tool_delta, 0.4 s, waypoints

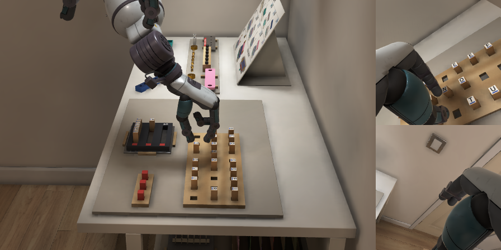R -132 247 900, 0 100 0, 98 0 -21, 119, tips 21 -14 152, 30 130 154, 6 130 155. L 24 675 1275, 0 100 2, -100 0 -1, 9, tips 21 -37 153, 24 -79 154, 9 -54 92. Camera 768, 0 45 89, 100 1 0

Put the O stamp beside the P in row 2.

R500500499500500500500i500500500m500500500 L548464512501501501499t500500500i500500500m499500500
